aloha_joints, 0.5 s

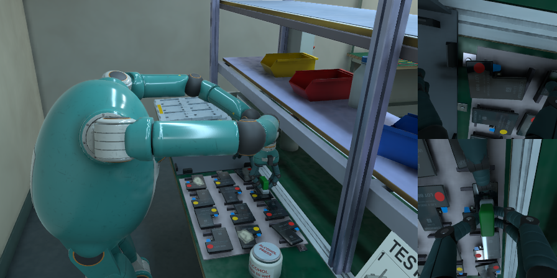R joints 97 32 -87 74 93 -76 63, 523 -35 44, 1 0 -100, 100 -1 1, 15, tips 0 -16 144, 12 16 145, -12 16 145. L joints 88 41 -82 83 -96 80 -23, 513 116 15, 1 6 -100, 10 -99 -6, 126, tips 0 102 125, 12 -102 129, -12 -102 129. Torso joints 474. Base. Camera 60 -1057 709, 22 89 -40, 97 -24 1
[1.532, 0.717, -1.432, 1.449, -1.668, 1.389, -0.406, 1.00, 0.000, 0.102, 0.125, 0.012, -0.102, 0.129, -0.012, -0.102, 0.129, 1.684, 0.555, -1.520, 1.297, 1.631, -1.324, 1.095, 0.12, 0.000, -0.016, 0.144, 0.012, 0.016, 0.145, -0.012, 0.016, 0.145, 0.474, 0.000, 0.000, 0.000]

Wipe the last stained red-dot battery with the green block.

[1.539, 0.701, -1.445, 1.434, -1.675, 1.408, -0.400, 1.00, 0.000, 0.101, 0.126, 0.012, -0.103, 0.128, -0.012, -0.103, 0.128, 1.682, 0.530, -1.512, 1.272, 1.628, -1.332, 1.095, 0.00, 0.000, 0.002, 0.136, 0.012, 0.003, 0.140, -0.012, 0.002, 0.140, 0.473, 0.000, 0.000, 0.000]
